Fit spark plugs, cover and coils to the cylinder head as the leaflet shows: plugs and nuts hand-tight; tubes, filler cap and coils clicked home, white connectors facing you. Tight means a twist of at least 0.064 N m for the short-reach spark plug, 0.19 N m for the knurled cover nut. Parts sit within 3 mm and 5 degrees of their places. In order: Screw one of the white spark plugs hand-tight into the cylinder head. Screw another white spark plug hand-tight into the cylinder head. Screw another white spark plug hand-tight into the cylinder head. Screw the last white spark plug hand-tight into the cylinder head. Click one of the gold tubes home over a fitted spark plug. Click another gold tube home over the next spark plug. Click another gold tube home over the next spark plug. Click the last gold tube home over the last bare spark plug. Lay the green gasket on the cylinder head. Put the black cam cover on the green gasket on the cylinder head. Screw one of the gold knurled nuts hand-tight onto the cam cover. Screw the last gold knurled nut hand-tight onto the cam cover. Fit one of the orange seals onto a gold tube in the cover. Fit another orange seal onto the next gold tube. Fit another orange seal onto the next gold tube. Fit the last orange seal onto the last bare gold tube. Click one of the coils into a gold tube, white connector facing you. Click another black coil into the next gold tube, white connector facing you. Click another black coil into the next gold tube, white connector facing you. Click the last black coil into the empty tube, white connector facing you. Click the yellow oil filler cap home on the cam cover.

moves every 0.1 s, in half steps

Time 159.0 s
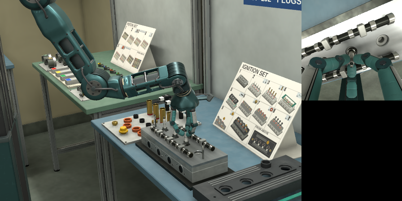C519 R523650600501600499469499405009t500487651i511506651m489506651e451597589

R501500501500380503500t500501500i498499499m501499499
R501498501500388503500t500498501i500500501m500500501
R500498500500432503500t500503499i495497497m506497497
R500500500500488500500t500508496i489494493m512493493
R499500499500550500500t500510495i487493492m514492491
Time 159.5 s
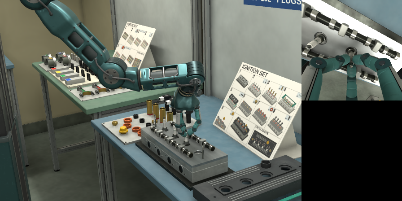C519 R523650600500600500538500408007t500488650i509505650m489506651e463589588

R499500499500594500500t500504498i493496497m509495496
R497500500500616500500t500505498i493496496m509495495
R499500501500620500500t500506497i491495495m510494494
R499500501500620500500t500508496i489494493m512493493
R499500501499620499500i488493493
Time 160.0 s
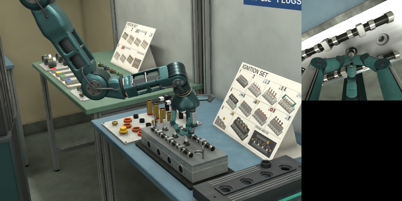C519 R523650600499600500446499416006t500489650i509505650m490506651e448599589

R499500501499620499500m513493492
R499498501500612497500
R500498503500572497500
hold
R501498501499506499500
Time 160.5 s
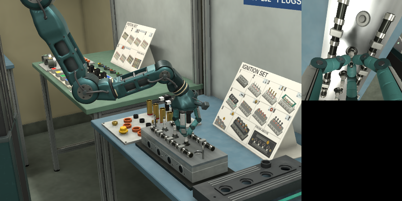C519 R522650600500600501403500475006t500489650i509505650m490506651e440602593

hold
hold
R500498503497494500500t500506497i491495495m509495495
R500498503497482500500t500502499i497498498m503498498
R500500503499444501500t500499500i501500500m499500500
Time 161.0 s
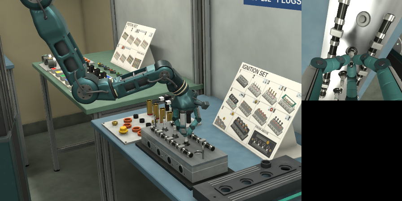C519 R522650600500600500404500471006t500488651i509505651m490506651e440602593

R501500501499404501500
R500500500500382500500
R503500500501378501500
R503500500501380501500
R503500500501380501500i498499499
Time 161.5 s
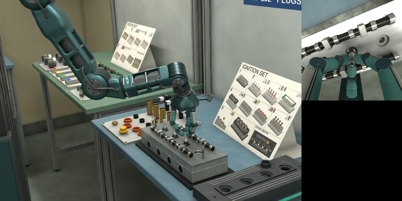C519 R523650600500600499470499405009t500487651i511506651m489507651e452597589

R500500500500380500500i498499499
R500498500500390500500t500498501i499500500
R499498501501434501500t500503499i494497497m506497497
R501498501500488503500t500508496i489493493m512493493
R500500500499550501500
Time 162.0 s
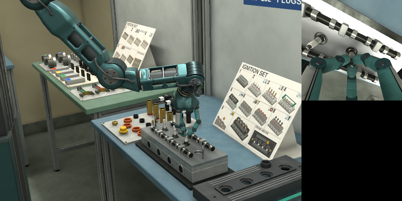C519 R523650600500600500538500408007t500488650i509505650m489506650e464589588

R500500500499594499500i489494494
R497498500500616497500t500507497i489494494m512493493
R499498501501620499500t500508496i489493493
R499500501501620499500m512493493
R499500501500620500500
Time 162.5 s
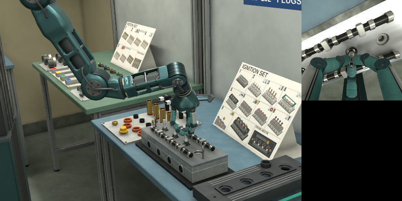C519 R523650600499600500446499416006t500489650i509505650m490506650e448599589

R499498501499620499500
R500498503499610499500t500506497i491495495m509495495
R501498501500566497500t500502499i497498498m503498498
R501498501500512497500t500499500i501500500m499500500
R500500500499452499500
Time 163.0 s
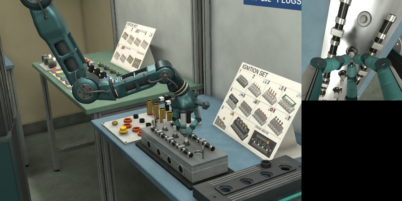C519 R523650600500600501405500470008t500488650i510506651m489506651e441602593

R500500500497406500500
R500500500499384501500t500501500i498499499
R503500500500380500500
R503500500501380501500
R501500499501380501500t500501499i497498499
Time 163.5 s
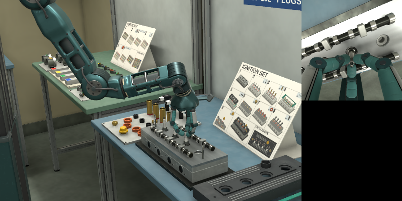C519 R523650600500600499469499405009t500487651i511506651m489507651e451597589

R500500500500380500500t500501499m501499500
R500500500500388500500t500499501i500500501m500500501
R500498503501432501500t500504499i495497497m505497497
R500498500501488501500t500509496i489494493m511493493
R500500500500550500500t500508496
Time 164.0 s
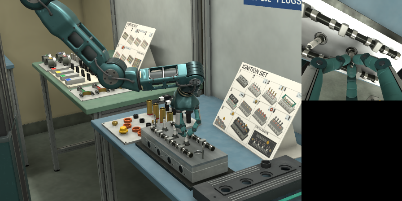C519 R523650600500600500538500408007t500489651i509505651m489506651e463589588

R500498500500594500500t500505498i492496496m508495496
R499498499500616500500i492496496m509495496
R500498500500620500500t500506497i491495495m510494495
R499498501499622499500t500508496i489494493m511493493
R499498501499620499500t500509495i488493492m512493492
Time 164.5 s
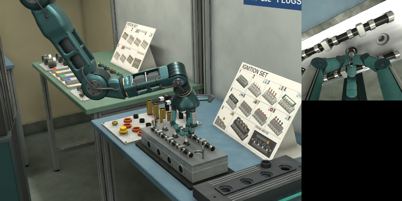C519 R523650600499600499446499416006t500489651i509505651m490506651e448599589

R499498501500620497500
R499498501500612497500
R501498501498572496500
hold
R501496501499506499500
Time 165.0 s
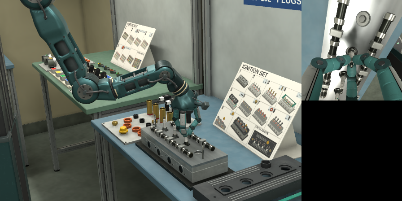C519 R522650600500600500403500475005t500489651i509505650m490506650e440602593

hold
hold
R501498501499494499500t500506497i491495495m509495495
R501498501499482499500t500502499i497498498m503498498
R500498500499444501500t500499500i501500500m499500500
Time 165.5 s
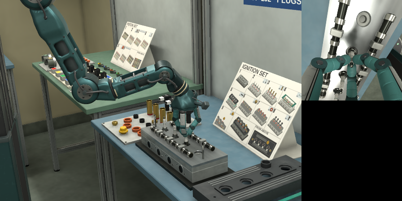C519 R522650600500600500404500471006t500489651i509505651m490506651e440602593

R500498500499404501500
R501500501500384500500
R503500500500380500500
R501500499501378501500
R501498499501380501500
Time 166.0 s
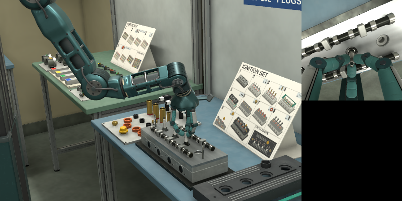C519 R523650600500600499469499405009t500487651i511506651m489507651e451597589

R501498501501380501500i498499499
R500500500500388503500t500497501i502501501m497501501
R500500500500432503500t500501500i497498499m503498499
R500500500499488501500t500507497i491495495m510494495
R500500500500550500500t500511495i486492492m515491492
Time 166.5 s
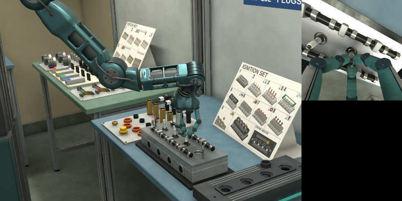C519 R523650600500600500538500408007t500488651i509505650m489506651e464589588

R499500499500594500500t500507496i490494494m511494493
R499498499500616500500t500505498i493496496m509495495
R499498501499620499500t500507497i491495495m510494494
R499498501499622499500t500508496i490494494m512493493
R499498501500620497500t500509495i489493493m513493492
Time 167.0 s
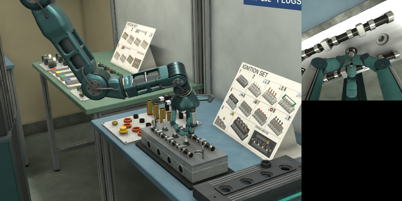C519 R523650600499600499446499416006t500489651i509505650m490506651e448599589

R499498501500620497500
R499498501500610497500t500506497i491495495m510494495
R500498503500566497500t500502499i497498498m503498498
R500498503499512499500t500499500i501500500m499500500
R500498503497452500500
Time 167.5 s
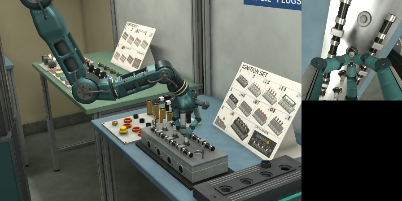C519 R522650600500600500404500470008t500488651i510506651m489506651e440602593

R500500500497406500500
R501502499500384500500
R501500499501380501500
R501500499501380501500i498499499
R503500500500380500500
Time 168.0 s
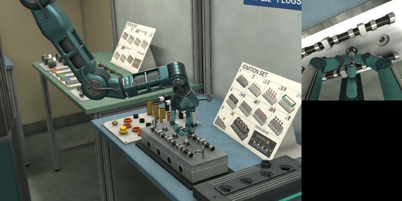C519 R522650600500600499469499405009t500487651i511506651m489506651e451597589

R501498501500380500500i498499499
R501498501501390501500t500499500i500500501
R500498500501434501500t500504498i495497497m506496497
R500498500501488501500t500508496i489493493m512493493
R500500500500550500500
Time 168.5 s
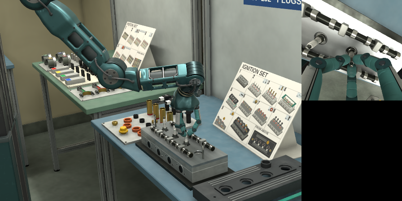C519 R523650600500600500538500408007t500488650i509505650m490506651e463589588

R500500500499594499500t500505498i492496496m508495496
R500498500499616499500t500505498m509495495
R500498500500620500500t500507497i491495495m510494494
R499500501501620499500t500508496i489494493m512493493
R499500501501620499500t500509496i488493493
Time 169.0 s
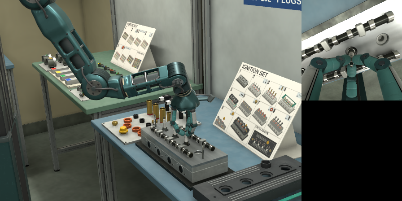C519 R523650600499600499446499416006t500489650i509505650m490506651e448599589

R499498501500620497500
R499498501499612499500m513493492
R502498504500572497500t500509495i490494493
Ri489494493
R501500501500506500500
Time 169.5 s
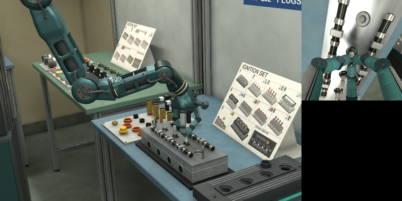C519 R523650600501600500403501475006t500489651i509505650m490506651e440602593

R501500501
hold
R500500503499498501500t500506497i491495495m510494494
R500500503499494501500t500502499i497498498m503498498
R501500501500484500500t500499500i501500500m499500500
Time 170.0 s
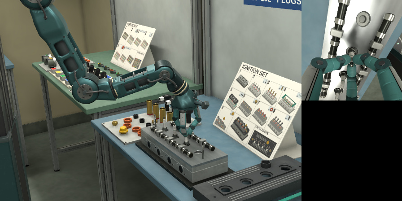C519 R523650600500600500404500473007t500489651i510506651m489506651e440602593

R500500500500458500500
R499500501499432501500
R499502501499418501500
R500502500501414501500
R501500499501414501500i498499499
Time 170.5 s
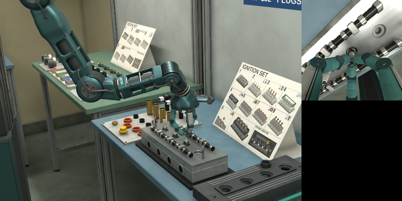C519 R522650600500600500439500421009t500488651i511506651m489507651e445600590

R500500500500422500500t500497501i502501501m500500501
R500500500500452500500i501501501m499501501
Rt500508497i489494494m511494494
R500498500500502500500t500519490i477487484m523487484
R500498500500512500500t500524485i471483475m529483475
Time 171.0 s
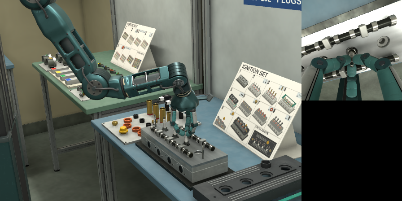C519 R523650600500600500462500407005t500490650i509505650m490506651e450598589

R500498500500540500500t500517489i476486481m524486481
R500498500500568500500t500517489i476486481m524486481
R500496500500582500500i475486481m525486481
R500496500500584500500t500518489i475486480m525486480
R500498500499586499500t500520487i473484477m527484477
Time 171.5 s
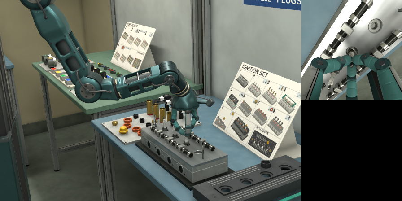C519 R523650600499600500415499447004t500490650i509505650m490505650e443601591

R500498500500580497500t500515491i478488484m522488484
R499496501500546497500t500505498i492496496m508495496
R499496501500512500500t500499500i501500500m501500500
Rt500498500m499500500
R500500500500498500500t500498499i501501499m499501499
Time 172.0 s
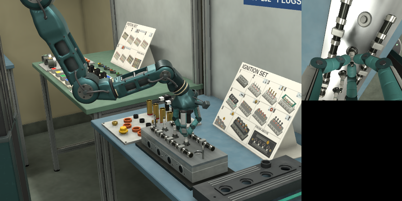C519 R523650600500600500404500471009t500488650i511506651m489507651e441602593

Rt500498499i501501499m499501499
Rt500495501i504502500m496502500
Rt500494502i506503501m495503501
Rt500494502i505503502m495503502
R500490500
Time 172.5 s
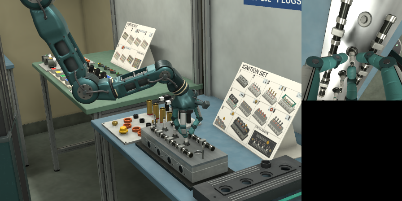C519 R523650600500600500404500471022t500481652i517510652m483510652e440602593

R500468500t500497501i502501501m498501501
R495450514500492500500
R485448546499478501500
R473458579499466501500
R464474603500462503500
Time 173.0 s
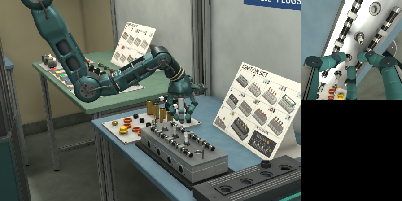C519 R519639611500600499411500455025t500479652i518510652m482510652e441601595

R457490616501464501500
R456500620501466501500
R456506620501468501500
R456514618501468501500
R453524615501468501500
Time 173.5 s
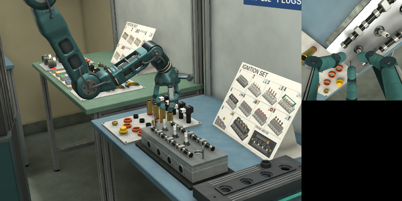C519 R508640642500600499428499431025t500479652i518510652m482510652e438602603

R450528612503468500500
R449530611503468500500
R450532604503468500500
R458530589501472499500
R471524560501478499500
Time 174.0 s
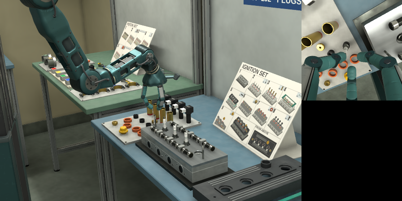C519 R496648669500600499449500414025t500479652i518510652m482510652e437601612

R484518535500484500500
R493508513501492501500
hold
hold
R501500499
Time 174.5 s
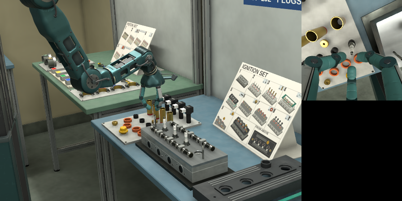C519 R495650671500600500454500411025t500479652i518510652m482510652e437600613

R500508500
R500524500
R501538499
R501544499
R500544500t500505500i496498500m504498500
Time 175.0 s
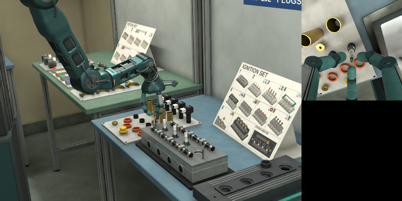C519 R495658671500600500454499411025t500479652i518510652m482510652e437600613

R499540499
R500530500t500505500i496498500m504497500
R500516500t500505500i496498500m504497500
Rt500505500i496498500m504497500
Rt500505500i496498500m505497500
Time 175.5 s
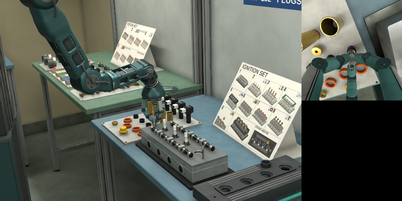C519 R495663671500600500454500411010t500488653i512507653m488507653e437600613

Rt500505500i496497500m505497500
Rt500499500i495497500m500500499
Rt500505497i493496496m508496495
R500490500t500511493i487493491m515491490
R500468500t500513493i487493490m516491490
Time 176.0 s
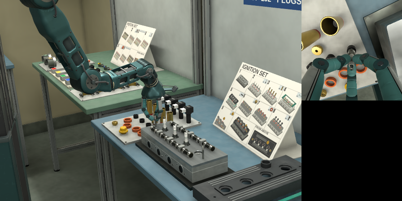C519 R495661671500600500454500411006t500489652i509505652m490506652e436600613

R507442490500494500500t500512494i488493492m515491491
R519422468500484500500
R533416444501476501500t500512494i487492492m515491491
R545422422500474503500t500514493i485491490m517490489
R555434406499476501500t500515492i483490489m519488488
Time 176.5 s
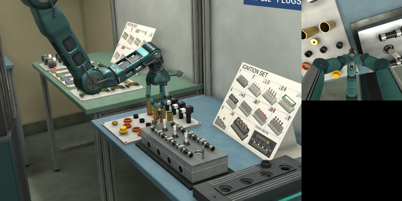C519 R502642658500600500469500405005t500490652i509505652m490506652e440600610

R559442399499478501500t500516491i482489488m520488487
R558456393499480501500
R558472390499480501500
R557488386499478501500t500514493i484491490m517489489
R557496383499478501500t500512493i486492491m515490490
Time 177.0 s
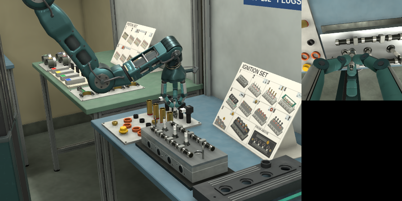C519 R516634630499600500488500401005t500490652i509505652m490506652e452596601

R554498383497480500500t500511495i488493493m514491492
R554500383499480499500t500511494m514491491
R551502384499480499500m514491491
R547508382499480499500m514491491
R538516385499476499500t500513493i486491491m516490490
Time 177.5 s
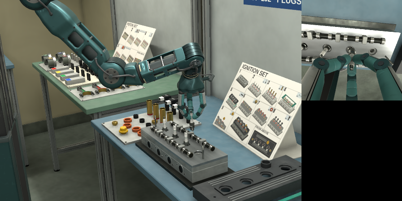C519 R529635599500600500506500400005t500489652i509505652m490506652e464589589

R527528391500470500500t500514492i484490489m518488488
R518532410500466500500t500516491i482489488m519487487
R506524440500470500500m519487487
R500512470500478500500m519487487
Rt500514493i485491490m517489489
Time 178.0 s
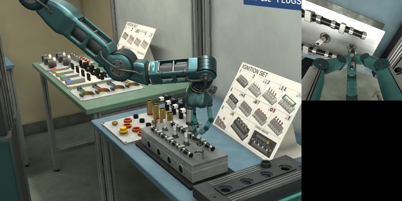C519 R532641582500600501530501405005t500490652i509505652m490505652e472580579

R500500500499496499500t500511494i488493492m513490491
Rm513490491
Rm513490491
R500506500m513490491
R499520501i488492493m513490492
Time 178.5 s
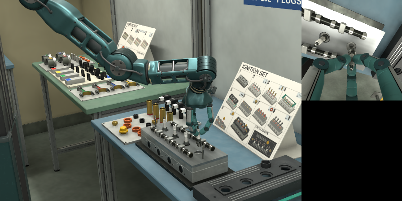C519 R532642582500600500531500405005t500489652i509505652m490506652e473580579

R499530501m513490492
R499528501m513490492
R500520500m513490491
R500518500i488492492m513490491
R500518500i488492492m513490491
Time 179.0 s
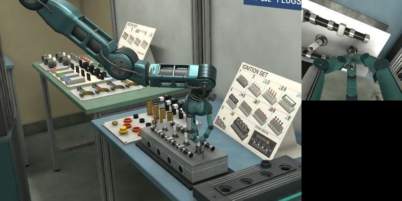C519 R531649583500600500531500405005t500489652i509505652m490506652e473579579

R500518500i488492492m513490491
R500514500500502500500m513490491
R500508500500508500500m513490491
R500504500500532500500t500513493i486491491m515489490
R500504500500574500500t500514492i484490490m517488489
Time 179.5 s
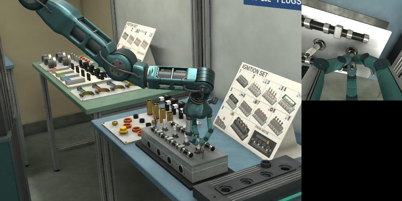C519 R532651583500600500515500401005t500490652i509505652m490506652e472580579

R500504500500608500500t500516491i483489488m519486487
R499504499500622500500i483489488m519486487
R499504499500624500500i483489488m518486487
R497504500499624499500i483489488m518486487
R497504500500622497500i483489488m518486487
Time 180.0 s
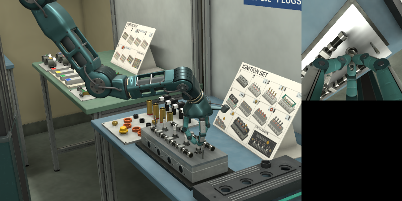C519 R532651583499600499421499439005t500490652i509505651m491505652e455595583

R499504501500616497500i483489488m518486487
R499502501500600497500i483489488m518486487
R499502501500560497500i483489488m518486487
Ri483489488m518486487
R500502500500504500500i483489488m518486487
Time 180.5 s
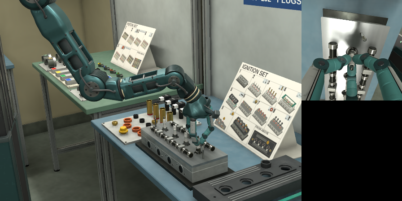C519 R532651582501600500400501492005t500490652i509505651m491505652e448598588

Ri483489488m518486487
Ri483489488m518486487
R500502500499498501500t500511494i489493493m512491492
R500498500499494501500t500503499i497498499m503498499
R499496501500478500500t500499500i501500500m499500500
R499496501500438500500t500499500i501501500m499501500
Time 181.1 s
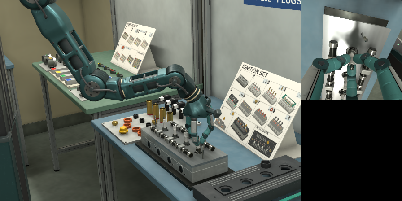C519 R531650583500600500402500480008t500488653i511506652m489506653e449598587

R500498500500402500500t500498499i501501499m499501499
R501498499500386500500t500499499i501501499m498501500
R501498499500382500500t500499499
R503498500501382501500
R503498500501382501500
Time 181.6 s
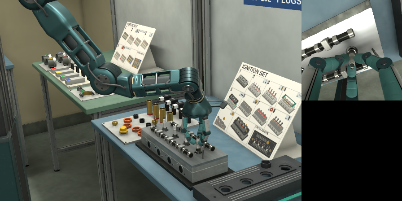C519 R531650583500600499466499406012t500486652i512507652m488507652e459592581

R503498500501384501500
R501500499500388500500m499501500
R500498500500400500500t500499501i501501501
R500498500501412501500
R501498501501432501500t500503501i498499501m503498500
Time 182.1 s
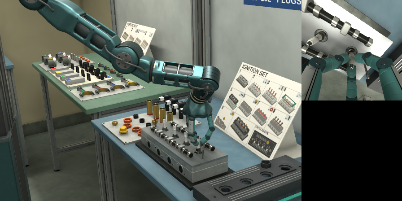C519 R532650582500600500553500415014t500485652i513508652m487508652e477574579

R500498503500468500500t500502499i497498499m504498499
R499500501500512500500t500501500i499500500m501500500
R499502499500558500500t500502499i498499499m502499499
R499500499500590500500t500506498i494497497m506496497
R497500500500608500500t500507497i492495496m509495495
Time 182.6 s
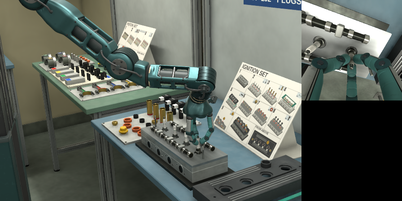C519 R532650583500600500518500402007t500488652i510506652m490506652e473579579

R500500500500614500500t500508497i492495496m509495495
R500500500500616500500t500508496i490494494m510494494
R499500501500616500500t500509496i490494494m511494494
R499500501500616497500t500509495i489494493m511493493
R499500501500616497500t500510495i488493493m512493493
